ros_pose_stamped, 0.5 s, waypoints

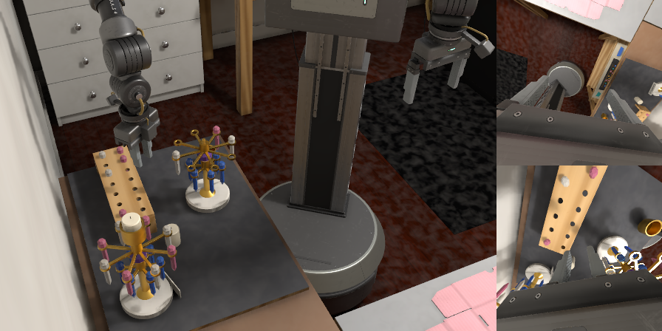R 520 -390 200, 0 0 -100, -97 26 1, 30. L 419 248 443, 0 0 -100, 67 -74 0, 110. Base. Camera 1465 125 1116, -72 -19 -67, -25 97 0
right_pose: {position: {x: 0.5197, y: -0.3897, z: 0.2003}, orientation: {x: 0.608, y: -0.794, z: -0.003, w: 0.001}}
right_gripper: {position: 0.0300}
left_pose: {position: {x: 0.4191, y: 0.2483, z: 0.4428}, orientation: {x: 0.933, y: 0.361, z: 0.000, w: 0.000}}
left_gripper: {position: 0.1100}
base: {forward: 0.0000, left: 0.0000, turn_left: 0.000}

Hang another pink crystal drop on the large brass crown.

right_pose: {position: {x: 0.6100, y: -0.4176, z: 0.1413}, orientation: {x: 0.591, y: -0.807, z: 0.002, w: -0.002}}
left_pose: {position: {x: 0.4194, y: 0.2488, z: 0.4427}, orientation: {x: 0.933, y: 0.361, z: -0.001, w: 0.000}}
base: {forward: 0.0003, left: 0.0000, turn_left: 0.000}
